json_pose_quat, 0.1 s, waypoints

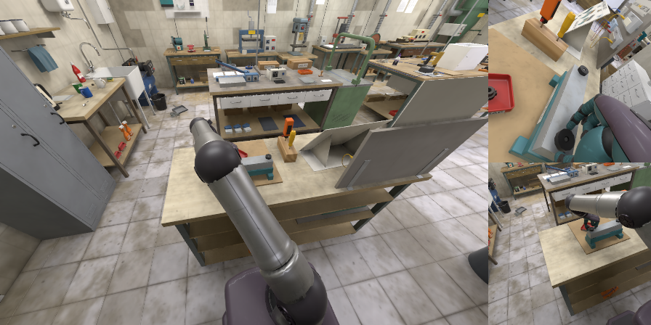R 622 94 152, 0 1 -100, -7 -100 -1, 23, tips 15 20 124, 15 71 125, 7 44 64, -11 42 57, -22 41 51. Base. Camera 24 140 709, 71 -14 -69, -19 -98 0
{"arm": {"position": [0.622, 0.094, 0.152], "rotation": [0.003, -0.999, 0.037, -0.001], "gripper": 0.023, "thumb": [0.015, 0.020, 0.124], "index": [0.015, 0.071, 0.125], "middle": [0.007, 0.044, 0.064], "ring": [-0.011, 0.042, 0.057], "little": [-0.022, 0.041, 0.051]}, "base": [0.000, 0.000, 0.000]}

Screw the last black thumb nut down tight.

{"arm": {"position": [0.622, 0.095, 0.158], "rotation": [-0.001, -0.923, -0.384, -0.001], "gripper": 0.025, "thumb": [0.015, 0.019, 0.124], "index": [0.015, 0.075, 0.125], "middle": [0.007, 0.044, 0.073], "ring": [-0.011, 0.041, 0.062], "little": [-0.021, 0.040, 0.056]}}
